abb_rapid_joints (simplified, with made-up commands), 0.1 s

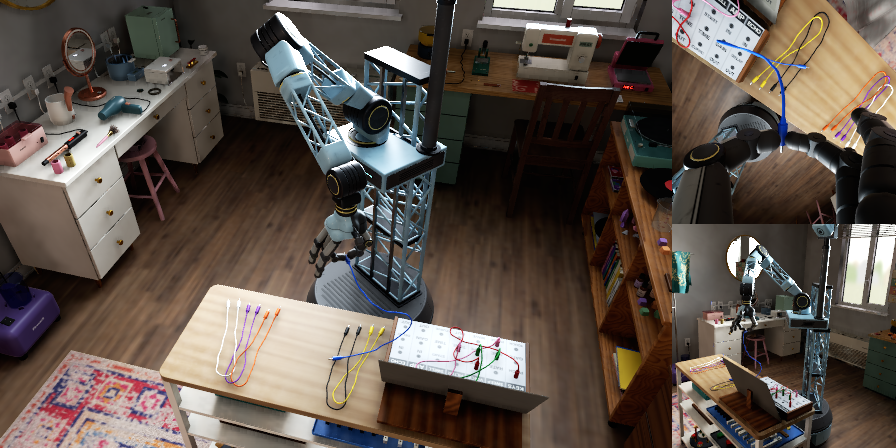R joints 2 45 64 113 131 -56 -75, 480 418 342, 0 1 -100, 95 -32 -1, 4, tips 0 -16 159, 30 95 176, 0 11 161, -30 94 176. Torso joints 613. Base. Camera 1189 1318 1410, -46 -62 -63, -80 60 0
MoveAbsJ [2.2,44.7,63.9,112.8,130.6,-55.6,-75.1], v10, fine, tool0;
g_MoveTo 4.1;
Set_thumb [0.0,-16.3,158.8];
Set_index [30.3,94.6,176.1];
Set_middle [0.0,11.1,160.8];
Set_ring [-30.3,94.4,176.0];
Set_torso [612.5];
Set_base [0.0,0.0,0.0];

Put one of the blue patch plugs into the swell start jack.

MoveAbsJ [-4.8,47.1,59.0,114.7,126.6,-50.7,-66.4], v500, fine, tool0;
g_MoveTo 0.0;
Set_thumb [0.0,1.1,146.6];
Set_middle [0.0,-14.9,142.8];
